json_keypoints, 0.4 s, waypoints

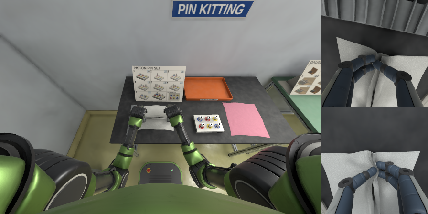R 493 -69 877, 0 0 -100, -100 -3 0, 0, tips 0 -3 141, 12 12 144, -12 12 145. L 486 138 876, 0 0 -100, 100 7 0, 0, tips 0 5 141, 12 -7 143, -12 -6 144. Base. Head 0 57. Camera 102 0 1655, 54 0 -84, 0 -100 0
{"right": {"points": [492.5, -68.7, 997.2, 502.9, -68.5, 877.2, 482.9, -69.2, 877.1], "thumb": [0.0, -3.3, 140.7], "index": [11.5, 11.6, 143.9], "middle": [-11.5, 12.2, 144.6]}, "left": {"points": [486.3, 137.2, 996.0, 496.0, 138.4, 875.9, 476.1, 136.9, 876.0], "thumb": [0.0, 5.0, 141.1], "index": [11.5, -6.6, 143.3], "middle": [-11.5, -6.1, 143.7]}, "base": [0.0, 0.0, 0.000], "head": [-0.001, 1.000]}

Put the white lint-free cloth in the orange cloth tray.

{"right": {"points": [492.6, -69.0, 1013.3, 503.0, -68.9, 893.4, 483.0, -69.5, 893.3], "thumb": [0.0, 11.7, 132.7], "index": [11.5, -1.5, 139.0], "middle": [-11.5, -1.8, 138.6]}, "left": {"points": [486.7, 137.3, 1012.7, 496.4, 138.5, 892.7, 476.5, 137.0, 892.8], "thumb": [0.0, -9.3, 132.9], "index": [11.5, 5.0, 138.2], "middle": [-11.5, 7.1, 137.8]}, "base": [0.0, 0.2, 0.000]}
